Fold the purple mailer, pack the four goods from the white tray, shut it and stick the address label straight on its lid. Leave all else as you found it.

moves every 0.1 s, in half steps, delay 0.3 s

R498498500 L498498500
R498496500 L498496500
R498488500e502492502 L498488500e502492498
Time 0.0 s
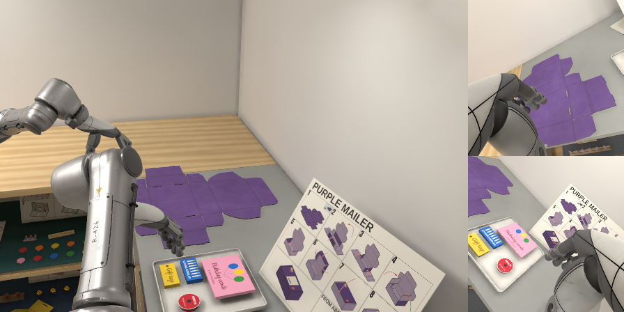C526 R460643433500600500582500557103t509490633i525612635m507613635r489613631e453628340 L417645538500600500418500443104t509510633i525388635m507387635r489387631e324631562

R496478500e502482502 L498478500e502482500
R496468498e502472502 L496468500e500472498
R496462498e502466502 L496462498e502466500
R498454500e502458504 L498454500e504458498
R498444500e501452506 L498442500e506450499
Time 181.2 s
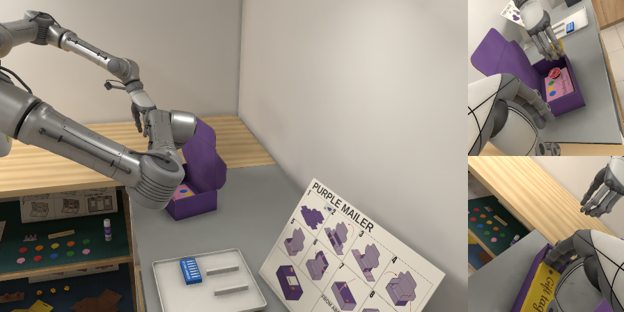C526 R450672578499600499452501588080t511503634i525599635m507600635r489598631e460620471 L423662640500600500429500570028t515472634i525427635m507427635r489427632e327577668

R520564515t499512501
R510568499t499512501
R503570494t499512500
R500568496t499512500
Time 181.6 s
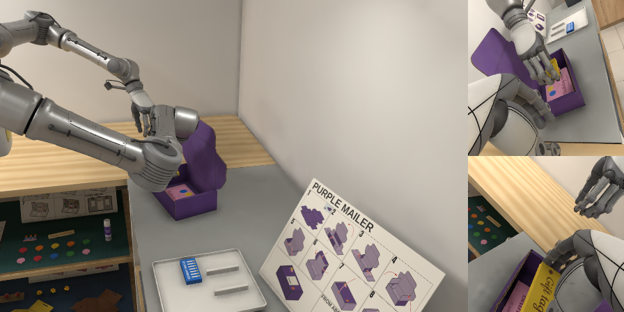C526 R450676595500600499450500586080t511503634i525599635m507600635r489598631e457621488 L423662640500600500429500570028t515472634i525427635m507427635r489427632e327577668

R498558498t499512500
R498542498t499512500
R498522496t499512500
Rt499512500
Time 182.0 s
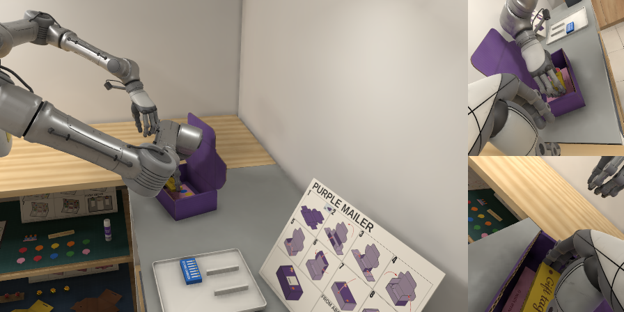C526 R453693596499600500449500586080t511503634i525599635m507600635r489598631e452626491 L423662640500600500429500570028t515472634i525427635m507427635r489427632e327577668

Rt499512500
Rt499512500
Rt499512500
Rt499512501
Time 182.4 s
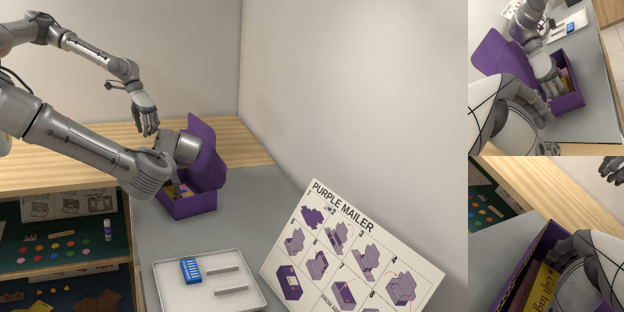C526 R453699596499600500449500586080t511503634i525599635m507600635r489598631e450629492 L423662640500600500429500570028t515472634i525427635m507427635r489427632e327577668

R500496498t499512501
R500496496t499512501
Rt499512500
Rt499512500
Rt499512500
Rt499512500
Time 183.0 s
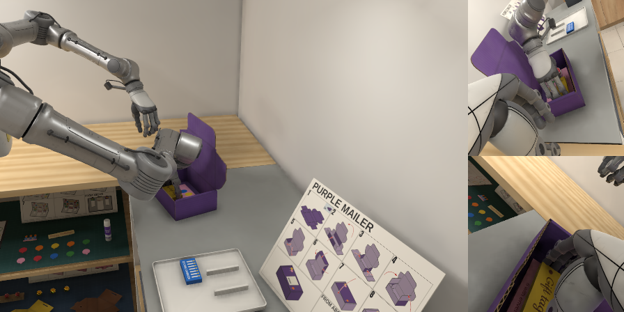C526 R453699596500600500449500586080t511503634i525599635m507600635r489598631e450629492 L423662640500600500429500570028t515472634i525427635m507427635r489427632e327577668

Rt499506500i500497500m500499500r500499500
R498496498t500500501i500499500m500499500r500499500
R498494498t500499500i500501500m500501500r500501500
R500492498i500501500
R500480498t500500499i500502500m500502500r500502500
R498456498t500499500m500502500r500502500
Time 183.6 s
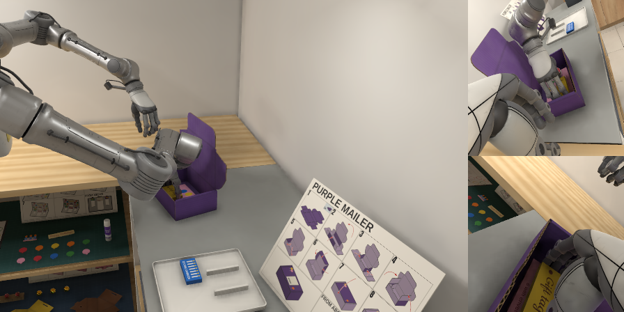C526 R453699596499600500449500586082t511501634i525599635m507600635r489598631e450629492 L423662640500600500429500570028t515472634i525427635m507427635r489427632e327577668

R497426496t499496500i500504500m500504500r500505500e527468491
R495404493i500504500m500504500r500505500e534456488
R488402480500504500500t500498500r500505500
R479418459500512500500
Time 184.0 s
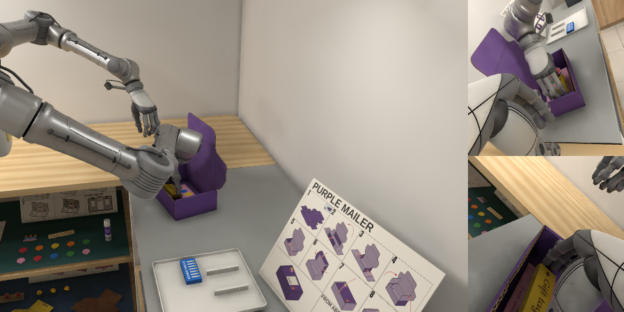C526 R453693596500600500449500586085t510500634i525601635m507602635r489600631e452627491 L423662640500600500429500570028t515472634i525427635m507427635r489427632e327577668

R483448440500522500500
R498478429500530502500
R511496425500536502500
R517502425500538502500
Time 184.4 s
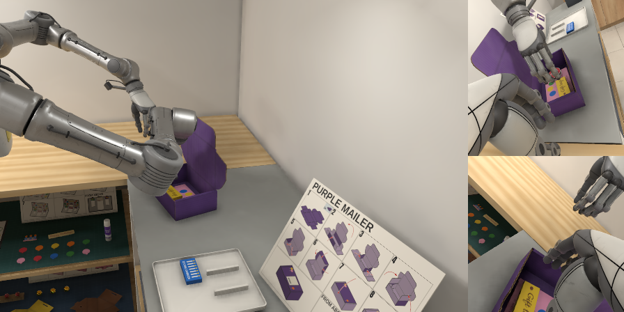C526 R451676592500600500453500588092t510497634i525605635m507605635r489606631e458620484 L423662640500600500429500570028t515472634i525427635m507427635r489427632e327577668

R517502425500538500500
R517502425498538500500
R517502425498538500500
R517502425500538500500
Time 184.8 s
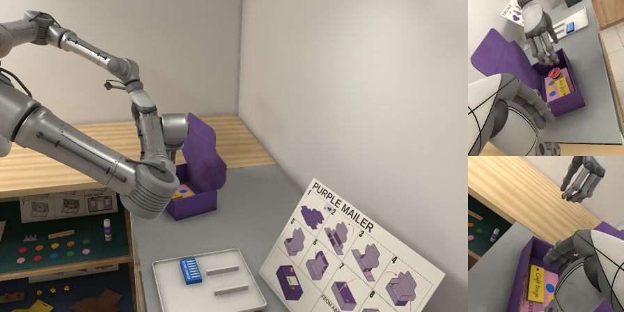C526 R452673576500600501479499598092t510497634i525605635m507605635r489606631e457624466 L423662640500600500429500570028t515472634i525427635m507427635r489427632e327577668

R517500425500538500500
R517500425500538500500
R517502427498538500500
R517502427498538500500
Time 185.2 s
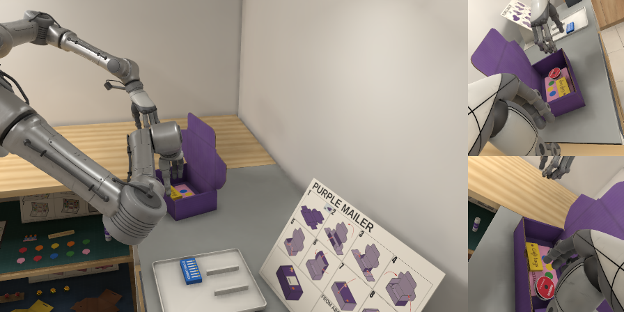C526 R456674561500600501506499600092t510497634i525605635m507605635r489606631e452630450 L423662640500600500429500570028t515472634i525427635m507427635r489427632e327577668

R517502427500538500500
R517502425500538500500
R517500427498536500500
R517500427498536500500
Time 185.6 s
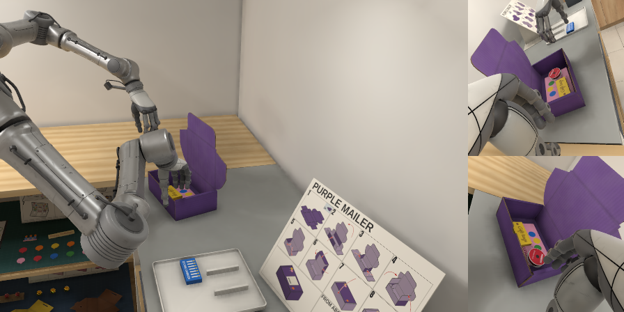C526 R460674546500600500534500594092t510497634i525605635m507605635r489606631e445634436 L423662640500600500429500570028t515472634i525427635m507427635r489427632e327577668

R517502427498538500500
R517502425498538500500
R517500427498538500500
R515500427498538498500
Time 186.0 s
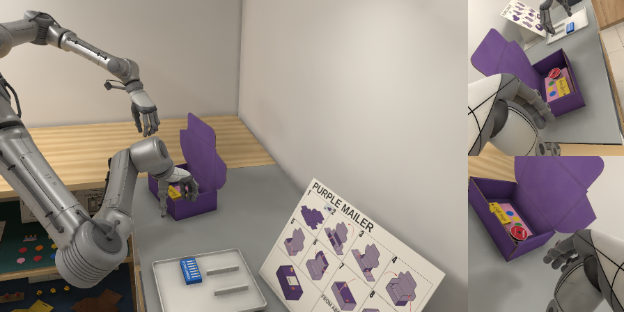C526 R464674531499600501558500582092t510497634i525605635m507605635r489606631e437636424 L423662640500600500429500570028t515472634i525427635m507427635r489427632e327577668

R517502427498538498500
R517502427500538500500
R517502427500538500500
R517502427498538500500
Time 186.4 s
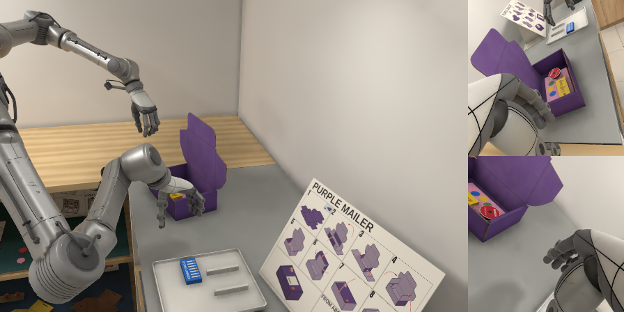C526 R467674518500600500576500565092t510497634i525605635m507605635r489606631e428637415 L423662640500600500429500570028t515472634i525427635m507427635r489427632e327577668

R514502435498534500500e479496477
R512500447498528500500e484496482
R508500465498518500500
R502500482
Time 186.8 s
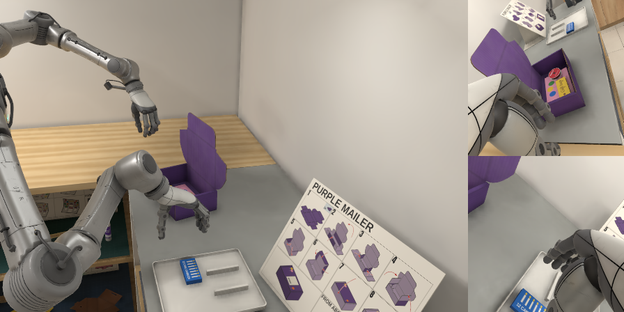C526 R471675501500600501592500539092t510497634i525605635m507605635r489606631e420638408 L423662640500600500429500570028t515472634i525427635m507427635r489427632e327577668

hold
hold
R498498500500500500500
hold
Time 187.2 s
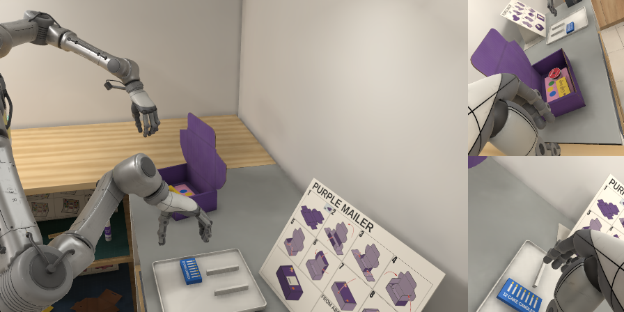C526 R473675495500600500596500529092t510497634i525605635m507605635r489606631e417637405 L423662640500600500429500570028t515472634i525427635m507427635r489427632e327577668

hold
R498500502
hold
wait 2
R502510498t501503500i499496500m500497500r500497500
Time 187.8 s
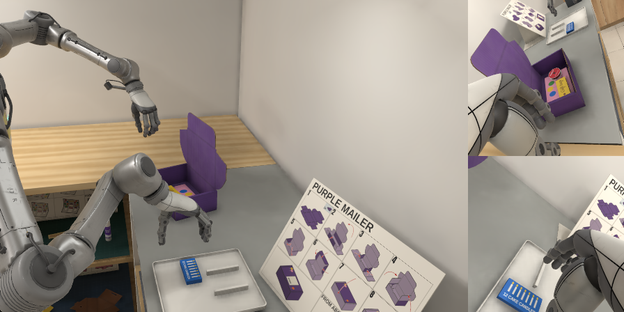C526 R473675495500600500596500529092t510497634i525605635m507605635r489606631e417637405 L423662640500600500429500570028t515472634i525427635m507427635r489427632e327577668

R506522499t501507500i499493500m500493500r500493500
R508532501t502509500i500490500m500490500r500490500
R508538501t502510500i500490500m500489500r500489500
R508542501t502510500i500489500m500489500r500489500
R508542501t502510500i500495500m500490500r500490500
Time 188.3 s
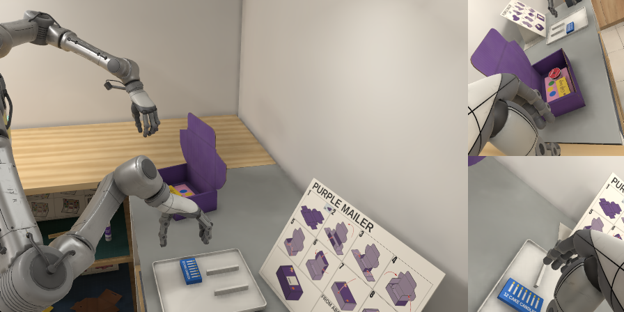C526 R473677495500600500596500529085t510500634i525601635m507602635r489603631e416638406 L423662640500600500429500570028t515472634i525427635m507427635r489427632e327577668

R508538501t501504500i500495500m500495500r500495500
R506536501t501503500i500496500m500496500r500496500
R504532500t500501500i500498500m500499500
R500530498t500506500i500497500m500497500
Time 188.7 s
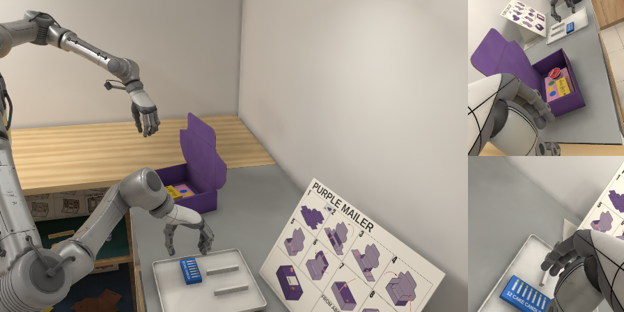C526 R475686496499600500596501529060t512513634i525589635m507589635r489589631e414641407 L423662640500600500429500570028t515472634i525427635m507427635r489427632e327577668

R500526498t500501500i500499500m500499500e498506504
R498526498t500503500i500497500m500499500e498506504
R498526500t500499500i500501500m500501500e495508505
R498526500i500501500
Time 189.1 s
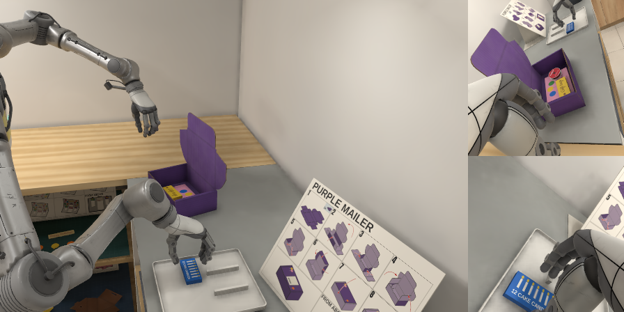C526 R477693496499600500596501529053t513516634i525586635m507585635r489585631e413643409 L423662640500600500429500570028t515472634i525427635m507427635r489427632e327577668

R498522500i500501500
R498516498
R498508498
Rr500501500
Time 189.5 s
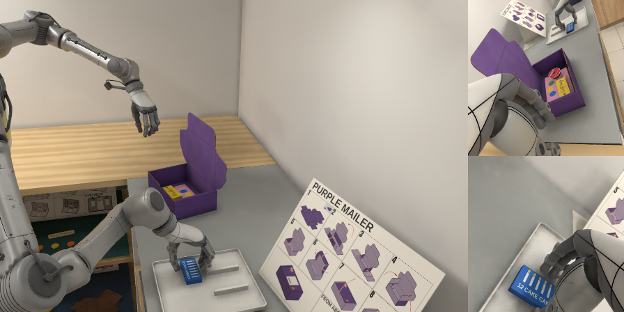C526 R477699496500600500596501529051t513517634i525585635m507585635r489585631e411645410 L423662640500600500429500570028t515472634i525427635m507427635r489427632e327577668

hold
Rr500502500
Rt500502500i500498500m500498500r500499500
R502500500t501505500i500495500m500495500r500495500
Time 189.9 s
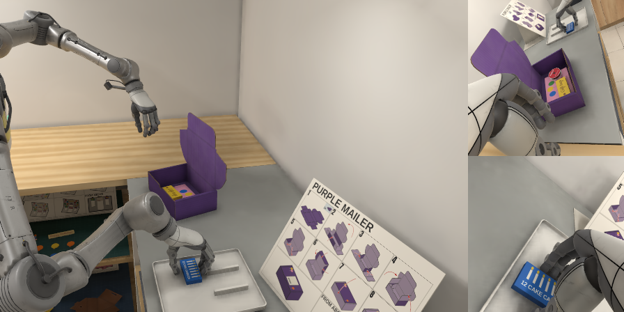C526 R476701496500600500596500529051t513517634i525585635m507585635r489584631e410646410 L423662640500600500429500570028t515472634i525427635m507427635r489427632e327577668

Rt501508500i500492500m500491500r500491500
R502500500t502510500i500490500m500489500r500489500
R502500498t502510500i500489500m500489500r500490500
R502500498t500502500i500500499m500501500r499500500
Rt500507498i500500499m500502499r500499500
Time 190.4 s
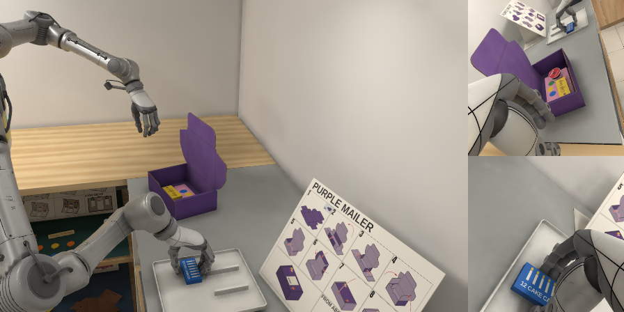C526 R477701496500600500596500529043t514521634i525580635m507580635r489579631e411646410 L423662640500600500429500570028t515472634i525427635m507427635r489427632e327577668

Rt501513497i499498499m500501499
Rt501512497
Rt501512498i499493499m500496499r500497499
Rt501511498
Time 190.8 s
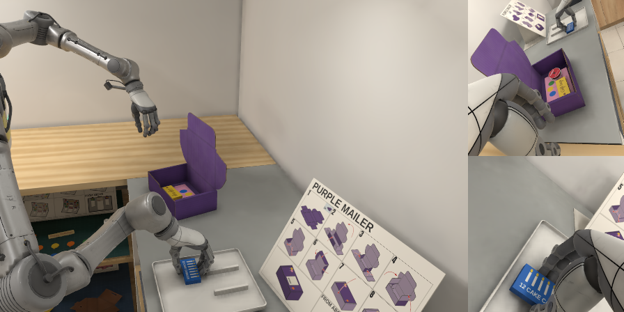C526 R477701496500600500596500529039t514522634i525577635m507577635r488576632e411646411 L423662640500600500429500570028t515472634i525427635m507427635r489427632e327577668

R498494500t500510498
R498468500t500511498
R498438500t500511498i500494499
R500410500t500511498e534470488
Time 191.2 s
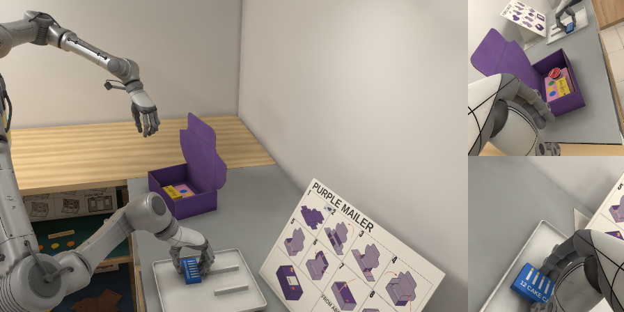C526 R478701496500600500596500529037t514524634i524578635m507577635r489576632e411646411 L423662640500600500429500570028t515472634i525427635m507427635r489427632e327577668

R497396506t500511498e541468493
R491398527500498500500t500511498e549478514
R484412552500496500500t500511498
R477444578500494500500t500511498
